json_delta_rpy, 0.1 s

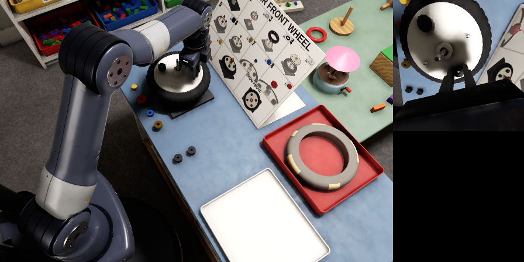R 557 260 101, -1 0 -100, 84 54 -1, 24. Base. Camera 249 -266 843, 24 41 -88, 86 -51 0

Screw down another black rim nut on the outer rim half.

{"arm": {"rotation": {"roll": -0.2, "pitch": 0.1, "yaw": 0.2}, "grip": 0.35}}
